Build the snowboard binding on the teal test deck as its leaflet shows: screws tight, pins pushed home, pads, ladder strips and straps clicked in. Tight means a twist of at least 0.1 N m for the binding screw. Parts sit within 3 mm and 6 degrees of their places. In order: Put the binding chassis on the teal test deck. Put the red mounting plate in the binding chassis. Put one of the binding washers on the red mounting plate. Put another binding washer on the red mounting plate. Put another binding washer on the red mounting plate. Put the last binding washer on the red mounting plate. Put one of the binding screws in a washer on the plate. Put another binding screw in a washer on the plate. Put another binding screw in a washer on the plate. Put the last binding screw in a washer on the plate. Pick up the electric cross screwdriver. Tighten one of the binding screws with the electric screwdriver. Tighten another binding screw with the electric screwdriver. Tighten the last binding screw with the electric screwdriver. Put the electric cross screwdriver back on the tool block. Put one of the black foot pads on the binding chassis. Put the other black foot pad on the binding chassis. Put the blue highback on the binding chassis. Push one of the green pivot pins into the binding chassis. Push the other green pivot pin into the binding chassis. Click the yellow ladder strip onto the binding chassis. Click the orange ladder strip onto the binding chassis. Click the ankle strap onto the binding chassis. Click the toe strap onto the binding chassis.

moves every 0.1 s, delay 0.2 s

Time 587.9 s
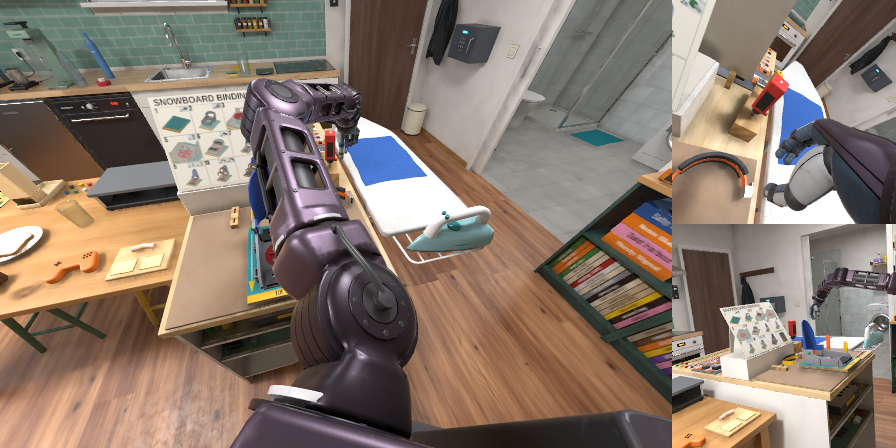C545 R510593420497600493519507598030t512518604i520561605m506561605r492534555l482532550e478535340 E422546

B470478521
B475482517
B480485513
B486490509
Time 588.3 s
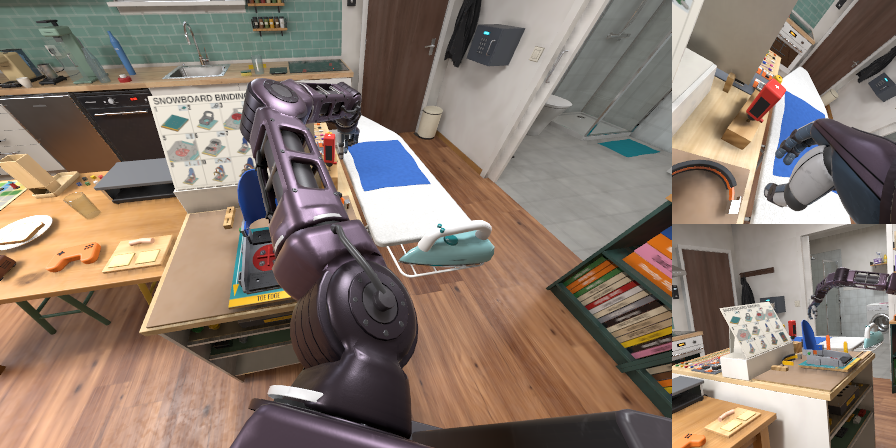C545 R510593420497600493519508598030t512518604i520561605m506561605r492534555l482532550e479534340 E422546

B493495505
hold
hold
hold
